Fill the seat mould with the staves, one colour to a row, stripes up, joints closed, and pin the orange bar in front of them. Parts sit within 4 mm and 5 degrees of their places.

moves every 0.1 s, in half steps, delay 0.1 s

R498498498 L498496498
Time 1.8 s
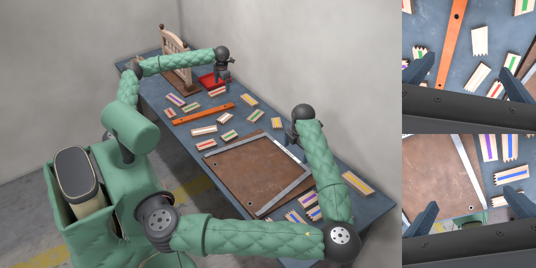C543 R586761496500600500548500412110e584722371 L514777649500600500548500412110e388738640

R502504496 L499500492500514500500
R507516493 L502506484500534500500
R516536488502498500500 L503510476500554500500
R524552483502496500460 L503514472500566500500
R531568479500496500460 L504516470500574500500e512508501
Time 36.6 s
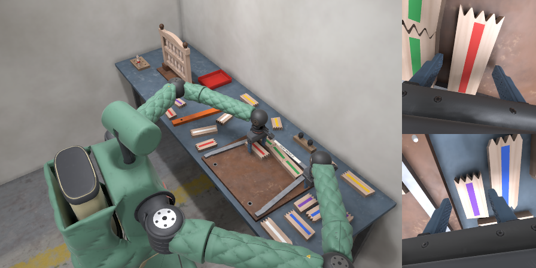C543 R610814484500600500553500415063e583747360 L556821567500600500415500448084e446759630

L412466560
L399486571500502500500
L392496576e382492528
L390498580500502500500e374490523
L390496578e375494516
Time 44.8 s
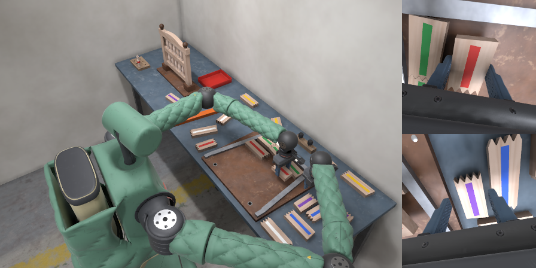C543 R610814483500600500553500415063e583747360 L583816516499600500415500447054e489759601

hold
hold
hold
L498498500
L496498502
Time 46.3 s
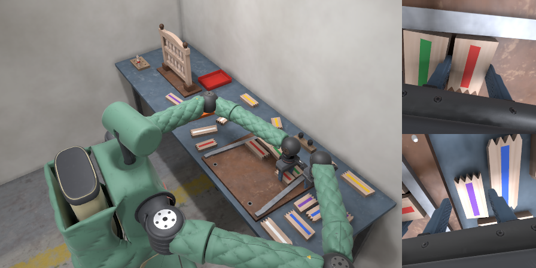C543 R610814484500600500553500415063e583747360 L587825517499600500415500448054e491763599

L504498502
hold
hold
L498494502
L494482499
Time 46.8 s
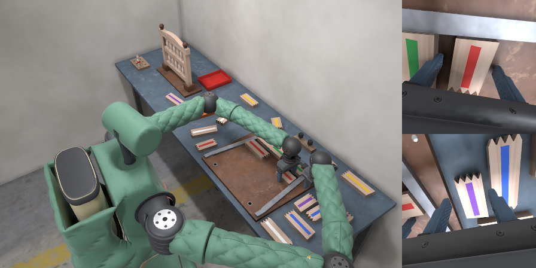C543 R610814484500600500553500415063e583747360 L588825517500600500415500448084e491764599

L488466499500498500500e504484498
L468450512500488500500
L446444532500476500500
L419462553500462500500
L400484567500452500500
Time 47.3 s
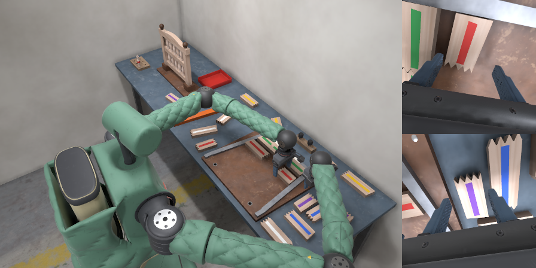C543 R609814484500600500553500415063e583747360 L577815523501600500425501434084e482759608

L393498570500450500500e409508568
L391498572500448502489e404504565
L391496570500448502500e400504561
L391496570500448502500
L391498570500448500500
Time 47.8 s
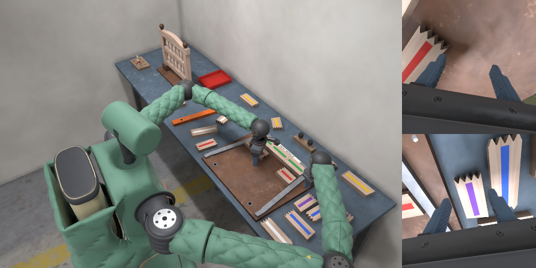C543 R610814483500600500553500415063e583747360 L552815540501600500459501409073e461759623

L389498573500446500500
L391498574500448502500
L395496570500450502500e383494535
L391496570500448500500e371490531
L393496568500450500500e368492525
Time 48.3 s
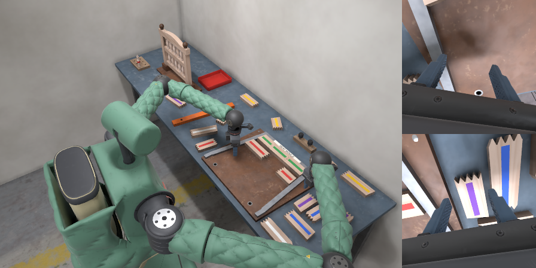C543 R609814484500600500553500415063e583747360 L520814561501600501512500401073e420758637

L395498568500454502500e371490517
L400498565500464502500
L404498561500478500500
L413496556500490500500
L433496542
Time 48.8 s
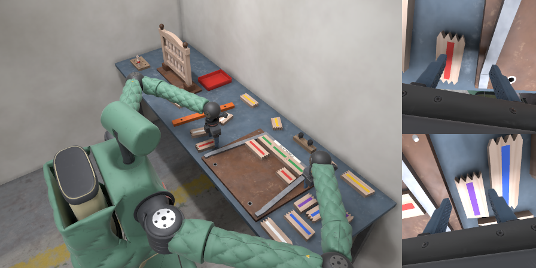C543 R609814484500600500553500415063e583747360 L496814577501600500538500408073e390755640

L452496529
L478496512
hold
L500498498
hold
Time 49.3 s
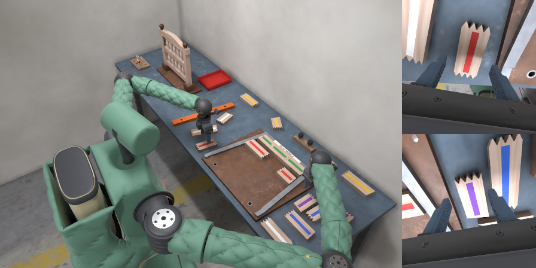C543 R609814484500600500552500415063e583747360 L488814583500600500539500408073e375753639

hold
hold
L500496496
L501496494
L500496496
hold
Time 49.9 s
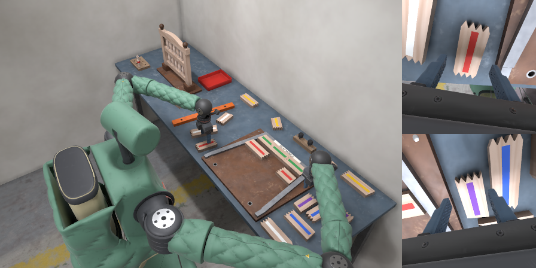C543 R609814484500600500553500415063e583747360 L488814582500600500539500408073e375753639

hold
hold
L498514496
L498534496
L498552498
L498558498
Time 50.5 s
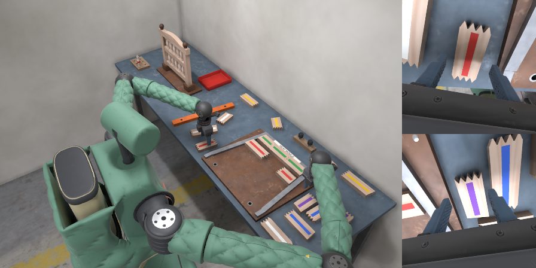C543 R609814484500600500553500415063e583747360 L488819582500600500539500408073e375754639

L498550498e516514500
L500534498500500500468
L500516498
L498504498
hold
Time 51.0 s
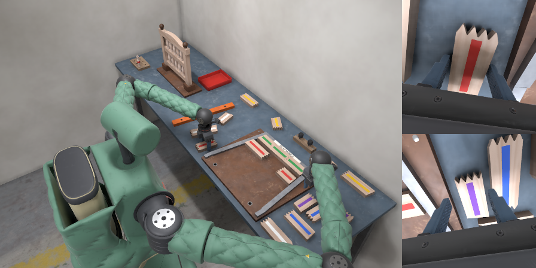C543 R609814484500600500553500415063e583747360 L488830582500600500539500408055e376757638

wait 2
L500494498
L500472498
L502446496500502500500
L522426486500512500500
L547418473500526500500
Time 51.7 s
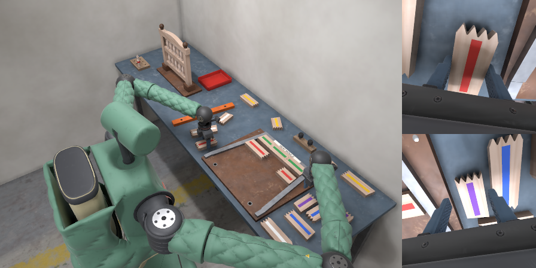C543 R609814484500600500553500415063e583747360 L488825582500600500538500408054e376756639

L582444457500546500500e618498508
L607478446500562500500e651508502
L620494438500570500500e662516495
L620498436500572500500e661516485
L618496437500572498500e650512477
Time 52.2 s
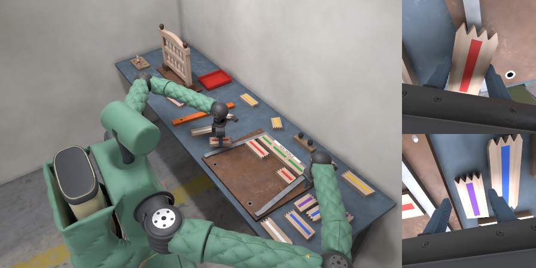C543 R610814484500600500553500415063e583747360 L511813571499600500494500400054e406756639

L618494437500572498500e647510469
L618496439500570498500e642512460
L622498438500570498500e643506452
L618500441500564498500
L616500441500556498500
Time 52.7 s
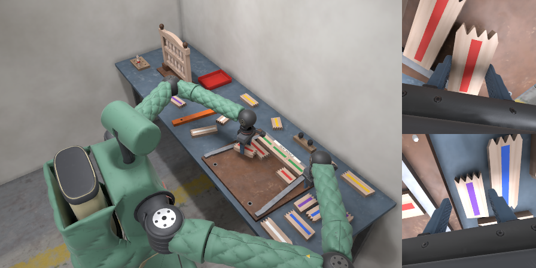C543 R609814484500600500553500415063e583747360 L543814554499600500434499425054e443757631

L609502444500536498500
L594508453500516498500
L575508463e576510451
L551506476e555506462
L523500491
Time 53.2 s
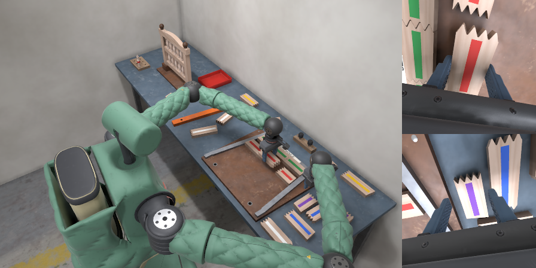C543 R610814483500600500553500415063e583747360 L571816540499600500415499448054e471759617

L504498498
hold
hold
hold
hold
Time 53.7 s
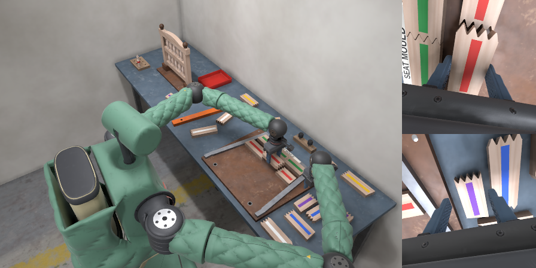C543 R609814484500600500553500415063e583747360 L574816538500600500415500447054e473759615

L498498502
L496498504
hold
L498496502
hold
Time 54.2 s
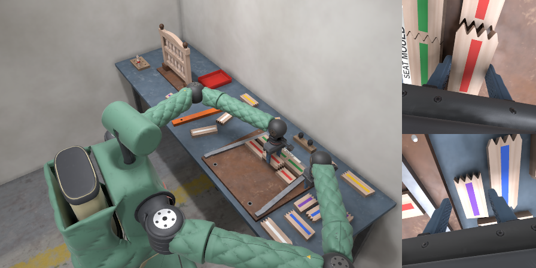C543 R610814483500600500553500415063e583747360 L574816539500600500415500447054e473759615

hold
R483508490500498500500 L498510500
R470524480 L498526500
R468546478500498500500 L498534500
R474560483 L498532500
R483556492e501526508 L498524502
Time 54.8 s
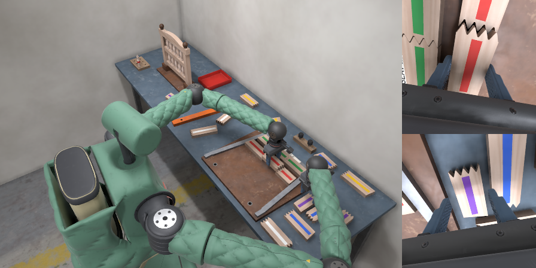C543 R605820480500600500554500416063e582749356 L574821539500600500415500447054e473762614

R492542497500500500478e503520512 L498514502500500498530
R498516500e504510517
hold
R496500500
hold
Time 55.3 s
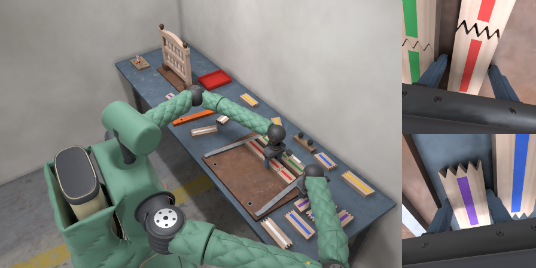C543 R603829479500600500554500416054e582752356 L574825539500600500415500447082e473764614

hold
R498498500 L496494500
R498486500 L494480497
R498468502 L488464501500498500500
R495442505500502500500 L469452525500482500500e480478518
R489428511498506500500 L447450554500462500500
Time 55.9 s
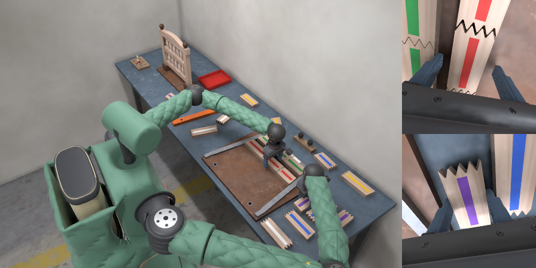C543 R603827479500600500554500416054e582751356 L573822539500600500415500447084e472762615

R472432531498520500500 L426464582500444500500
R457450553500534500500 L412486594500436500500
R445474570500544500500e520496571 L407498602500430500500e389504553
R441490576500550500500e519502579 L410498598500430500500e392498546
R437496577500552500500e518508585 L410496598500430502500e391500539
